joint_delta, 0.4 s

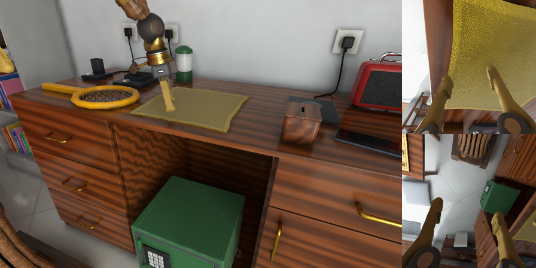R joints 116 5 76 87 116 81 -103, 428 43 977, 0 0 -100, 0 100 0, 100. L joints 122 7 -31 91 46 -29 -32, 489 469 805, 15 10 -98, -49 87 1, 71. Torso joints 321. Camera 821 -99 1043, -32 82 -48, 93 37 1

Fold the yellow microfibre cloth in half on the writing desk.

L420399457334502477687486
